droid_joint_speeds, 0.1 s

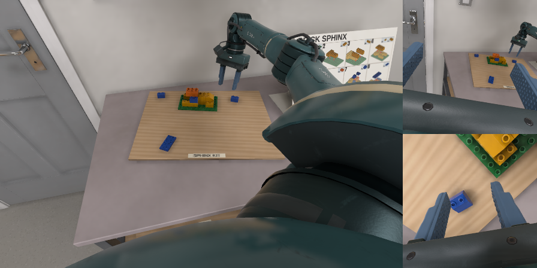R joints 75 57 -65 35 -95 96 -123, 487 -581 92, -3 19 -98, 98 18 0, 51. L joints 31 40 42 142 -75 88 7, 310 242 435, 65 -76 -7, -76 -65 -5, 110. Torso joints 365. Base. Head -44 47. Camera 87 -55 493, 50 -47 -73, -69 -72 0

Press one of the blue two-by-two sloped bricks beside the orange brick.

[-0.10, 0.24, -0.07, 0.34, -0.10, -0.13, -0.52, 0.53, 0.00, 0.00, 0.00, 0.00, 0.00, 0.00, 0.00, 0.00, 0.000, 0.000, 0.000, 0.00, 0.00, 0.00]
